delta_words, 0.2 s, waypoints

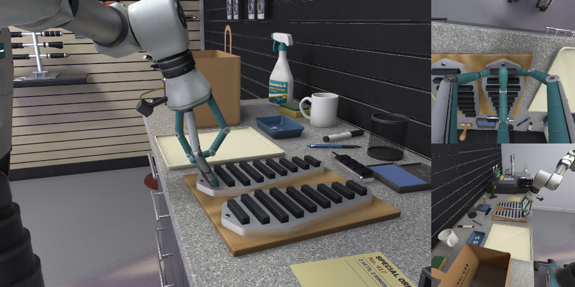R 0 277 642, 31 95 11, 14 -16 98, 67, tips 0 -40 199, 36 22 200, 33 -19 152. Base. Camera 323, 0 33 94, 100 1 0

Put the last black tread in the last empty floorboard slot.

R up 7 tipleft 1 close 15t500511499i490488497m500500500
